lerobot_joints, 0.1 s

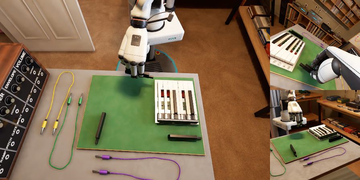R joints 24 -14 135 -7 25 -6, 489 -174 966, 1 -2 -100, 91 -41 2, 6, tips 21 53 176, 33 81 178, 9 80 178, -14 60 80, -31 60 72. Torso joints 455. Camera 894 -259 1545, -47 7 -88, 20 98 -3
{"j1.pos": 24.4, "j2.pos": -14.4, "j3.pos": 134.7, "j4.pos": -7.4, "j5.pos": 24.9, "j6.pos": -6.1, "grip.pos": 5, "thumb_x.pos": 21.4, "thumb_y.pos": 52.9, "thumb_z.pos": 176.3, "index_x.pos": 33.5, "index_y.pos": 80.9, "index_z.pos": 177.9, "middle_x.pos": 9.4, "middle_y.pos": 80.2, "middle_z.pos": 177.7, "ring_x.pos": -14.0, "ring_y.pos": 59.6, "ring_z.pos": 80.0, "little_x.pos": -31.1, "little_y.pos": 59.6, "little_z.pos": 72.2, "t1.pos": 455.0}

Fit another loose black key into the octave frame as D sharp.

{"j1.pos": 18.8, "j2.pos": -12.9, "j3.pos": 131.7, "j4.pos": -25.2, "j5.pos": 30.2, "j6.pos": 16.6, "grip.pos": 0, "thumb_x.pos": 22.6, "thumb_y.pos": 66.1, "thumb_z.pos": 172.1, "index_x.pos": 32.4, "index_y.pos": 74.9, "index_z.pos": 175.7, "middle_x.pos": 8.8, "middle_y.pos": 74.9, "middle_z.pos": 175.4, "ring_x.pos": -15.0, "ring_y.pos": 61.5, "ring_z.pos": 79.1, "little_x.pos": -30.6, "little_y.pos": 59.6, "little_z.pos": 71.9, "t1.pos": 455.0}
